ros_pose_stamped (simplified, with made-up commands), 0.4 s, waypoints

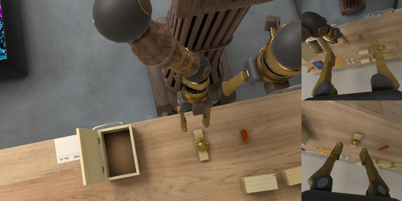R 456 -177 87, 53 -1 -85, 0 100 -1, 48. L 424 -78 336, 0 0 -100, 0 100 0, 100. Camera 555 -329 983, -21 4 -98, 20 98 0
right_pose: {position: {x: 0.4557, y: -0.1774, z: 0.0871}, orientation: {x: -0.001, y: 0.961, z: -0.003, w: 0.275}}
right_gripper: {position: 0.0481}
left_pose: {position: {x: 0.4235, y: -0.0777, z: 0.3362}, orientation: {x: 0.000, y: 1.000, z: 0.002, w: 0.000}}
left_gripper: {position: 0.1000}

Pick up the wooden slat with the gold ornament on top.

right_pose: {position: {x: 0.4680, y: -0.1594, z: 0.0563}, orientation: {x: 0.000, y: 0.954, z: 0.001, w: 0.301}}
left_pose: {position: {x: 0.4233, y: -0.0777, z: 0.3362}, orientation: {x: 0.000, y: 1.000, z: 0.001, w: 0.000}}
